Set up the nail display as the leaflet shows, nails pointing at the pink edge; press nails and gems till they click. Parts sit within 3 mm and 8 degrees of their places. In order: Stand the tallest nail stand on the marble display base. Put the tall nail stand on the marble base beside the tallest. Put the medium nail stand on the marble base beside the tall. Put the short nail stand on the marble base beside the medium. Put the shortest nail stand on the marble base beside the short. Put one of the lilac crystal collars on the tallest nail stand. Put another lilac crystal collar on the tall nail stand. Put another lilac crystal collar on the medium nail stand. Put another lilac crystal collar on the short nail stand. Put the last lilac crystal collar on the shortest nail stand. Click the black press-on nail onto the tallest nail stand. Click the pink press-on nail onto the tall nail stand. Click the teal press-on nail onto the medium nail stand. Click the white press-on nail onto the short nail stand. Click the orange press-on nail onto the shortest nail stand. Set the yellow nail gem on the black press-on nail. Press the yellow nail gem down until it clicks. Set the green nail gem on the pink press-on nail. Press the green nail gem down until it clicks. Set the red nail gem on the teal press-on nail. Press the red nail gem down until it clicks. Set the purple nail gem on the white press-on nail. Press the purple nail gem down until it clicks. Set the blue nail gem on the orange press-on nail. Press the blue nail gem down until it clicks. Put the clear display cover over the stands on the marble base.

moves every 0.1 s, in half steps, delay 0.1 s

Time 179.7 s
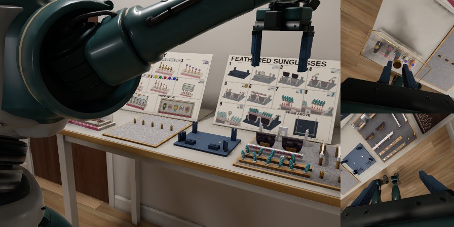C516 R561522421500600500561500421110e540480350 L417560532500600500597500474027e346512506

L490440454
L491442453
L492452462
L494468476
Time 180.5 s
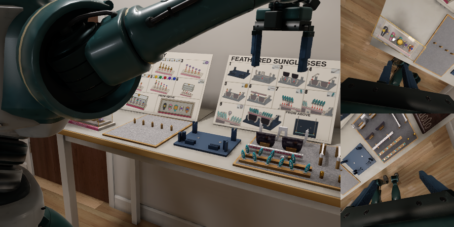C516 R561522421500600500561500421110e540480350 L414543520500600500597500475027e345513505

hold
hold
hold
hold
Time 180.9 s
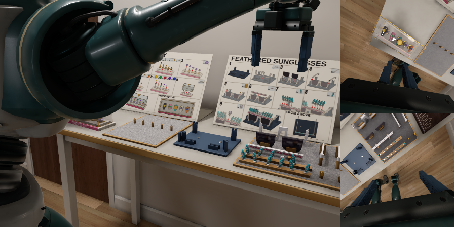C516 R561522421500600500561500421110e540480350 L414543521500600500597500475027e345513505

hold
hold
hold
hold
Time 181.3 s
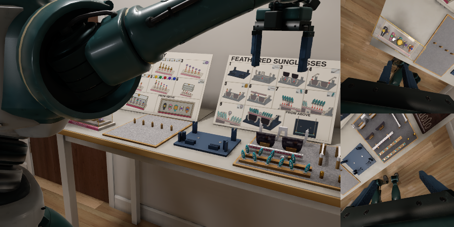C516 R561522421500600500561500421110e540480350 L414543521500600500597500475027e345513505

hold
hold
hold
hold
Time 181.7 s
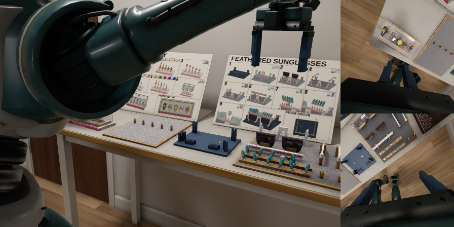C516 R561522421500600500561500421110e540480350 L414543521500600500597500475027e345513505

done
